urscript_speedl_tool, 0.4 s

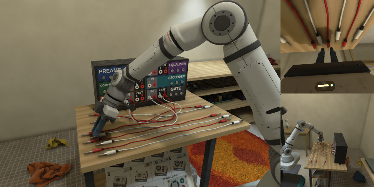R -173 379 597, -49 85 -20, 39 1 -92, 18. Base. Camera 422, 0 35 94, 100 1 0

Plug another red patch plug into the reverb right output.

speedl(in_tool([0.019, 0.013, 0.033, 0.04, -0.02, 0.05]), a=5)
rq_move(214)
set_base([0.000, 0.000, 0.000])
